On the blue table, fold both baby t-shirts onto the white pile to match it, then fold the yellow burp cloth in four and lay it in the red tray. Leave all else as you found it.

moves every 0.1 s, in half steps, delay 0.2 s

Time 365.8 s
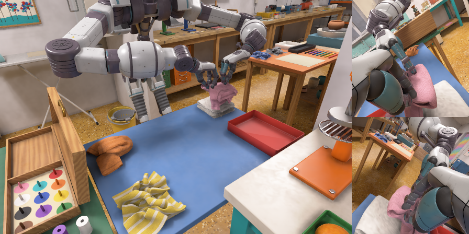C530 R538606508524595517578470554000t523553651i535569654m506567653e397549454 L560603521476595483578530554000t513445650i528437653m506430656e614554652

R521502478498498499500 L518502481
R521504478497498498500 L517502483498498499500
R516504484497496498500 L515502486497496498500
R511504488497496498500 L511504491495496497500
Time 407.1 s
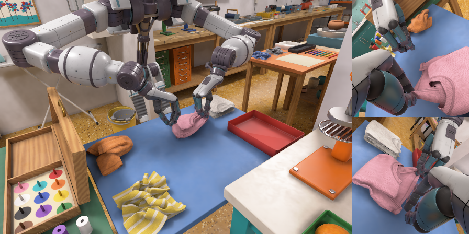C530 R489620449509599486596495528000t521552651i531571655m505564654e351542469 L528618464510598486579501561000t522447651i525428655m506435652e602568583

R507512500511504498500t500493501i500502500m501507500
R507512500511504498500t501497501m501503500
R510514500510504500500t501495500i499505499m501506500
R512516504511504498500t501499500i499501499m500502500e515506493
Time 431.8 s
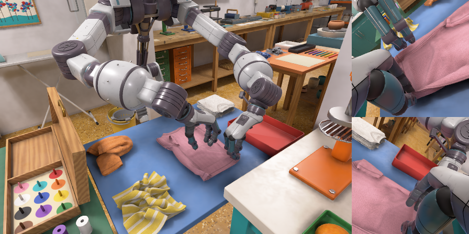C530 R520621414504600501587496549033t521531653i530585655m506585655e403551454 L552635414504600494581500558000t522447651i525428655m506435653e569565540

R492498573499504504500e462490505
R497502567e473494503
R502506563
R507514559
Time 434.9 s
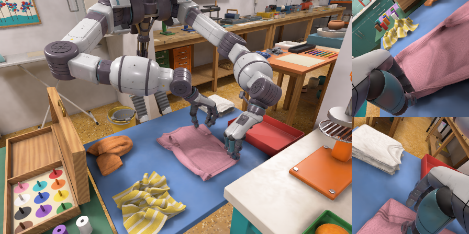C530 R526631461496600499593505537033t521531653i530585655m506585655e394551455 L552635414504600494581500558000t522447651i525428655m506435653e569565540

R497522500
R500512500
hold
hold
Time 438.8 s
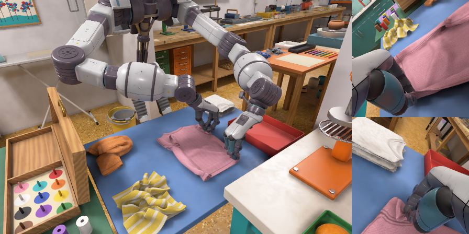C530 R530639463495600498593505536000t521558648i530565652m505567652e399556456 L552635414504600494581500558000t522447651i525428655m506435653e569566540

Rt504521490i499482492
hold
hold
Rt504522490
hold
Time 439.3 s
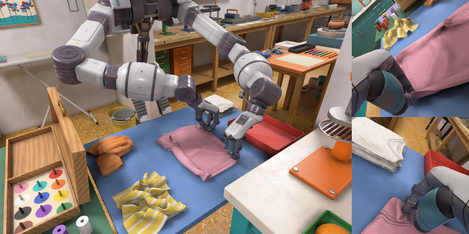C530 R530639463496600498593505536000t521558648i534564653m506567652e399556456 L552635414504600494581500558000t522447651i525428655m506435653e569565540

R498500499
R497494498499502502500m501491496 L498498499
R497488498 L497496500
R493480495i495482492 L497494500
R490476493t504522489 L496494499
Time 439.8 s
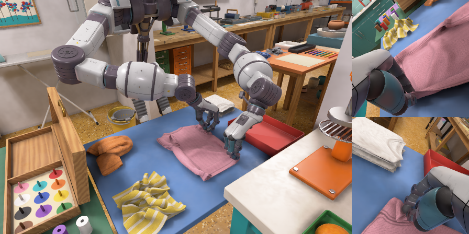C530 R530638463495600498593505535000t521559649i534565653m506567653e399556456 L552634414504600494581500558000t522447651i525428655m506435653e569566540

R487478491501498498500m501491496 L495492497503500500500
R483482490503494495500 L492490494508500499500
R478484487505492493500 L491492491510500497500
R474486482505494493500 L490492490510500497500
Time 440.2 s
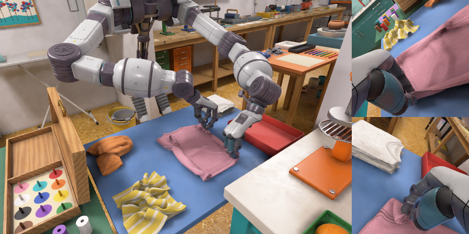C530 R527634461496600498593505536000t522561648i536562652m506566653e396554455 L551633414504600496581499558000t522447651i525428655m506435653e569565540

R474492482503494495500 L490494493510500497500
R474494484503494495500 L490494493507500497500
R479496485502494497500 L490496493505500496500
R484498488502496497500e484494501 L492498494504500498500
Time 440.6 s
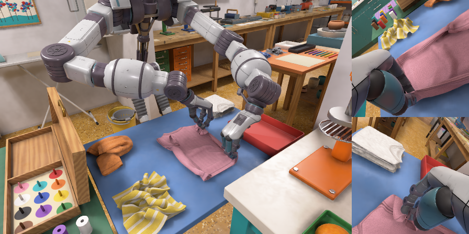C530 R522631458500600501591499541000t522561648i536562652m506566653e390554456 L549631413506600502581494558000t522447651i525428655m506435653e564561534

R492500494e493494500 Le494488491
hold
R500500500
hold
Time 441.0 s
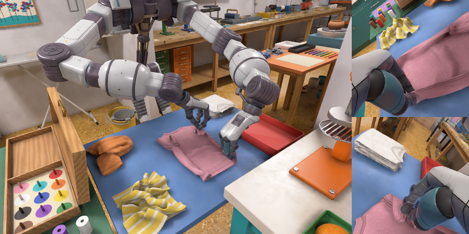C530 R519631456503600502590497543000t522561648i536562652m506566653e386553457 L548631412507600505581491558000t522447651i525428655m506435653e561559531

hold
hold
hold
hold
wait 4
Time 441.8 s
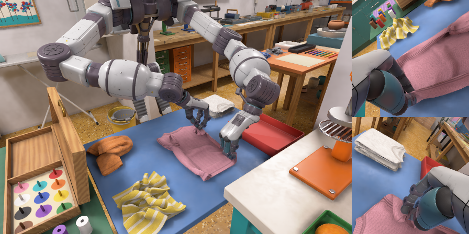C530 R519631456502600502590497543000t522561648i536562652m506566653e386553457 L548631412507600504581492558000t522447651i525428655m506435653e561558531

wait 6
R495500497500498500500 L498500499501500498500
R489498492501496498500 L497500498502500497500
R483498486501496496500 L493498495503498495500
R478498482501496496500 L493498495503498495500
R477500481502494497500 L492500494503500495500
R475500483502494497500 L492502494505500493500
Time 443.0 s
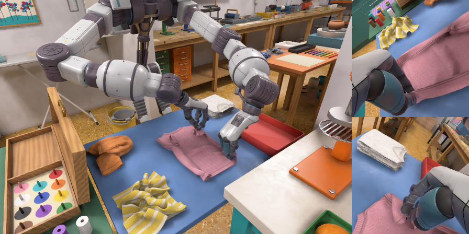C530 R517630454504600502589496545000t522561648i536562652m506566653e385554458 L547631411509599506581489558000t522447651i525428655m506435653e560557530

R475500480503494495500 L489502495506500492500
R475500477503494495500 L489500495505500493500
R475506480503494495500 L489502495505500493500e477482481
R477508481 L490506493505500493500e472480480
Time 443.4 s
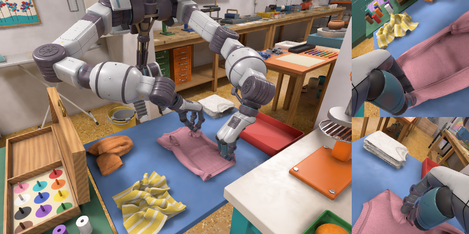C530 R512630450507600504587492548000t522561648i536562652m506566653e380555459 L546631410514599509580484558000t522447651i525428655m506435653e556555527

R477508481502498497500 L493506493503500495500
R480512483502498497500 L489510495503500495500
R485510487502498497500 L492508494503500495500
R488506489500498497500 L493506495
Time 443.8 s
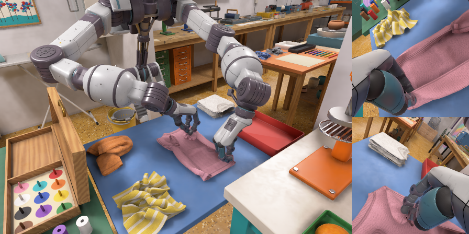C530 R507631446510599506585488551000t522561648i536562652m506566653e377556461 L544632409517598512579479557000t522447651i525428655m506435653e550552523

L498504499501500498500
R498502499 L500502500
hold
hold
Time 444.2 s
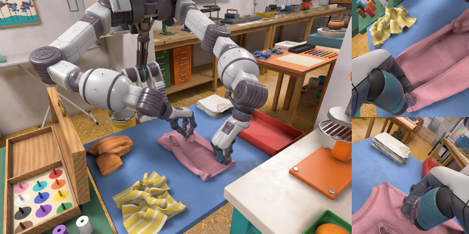C530 R504633444512599507584486552000t522561648i536562652m506566653e375557462 L543633408520597514579476557000t522447651i525428655m506435653e545552521

hold
hold
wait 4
R497504498499500502500e502492497 L500500500499500502500
R493506493498500506500 L500500500498500503500
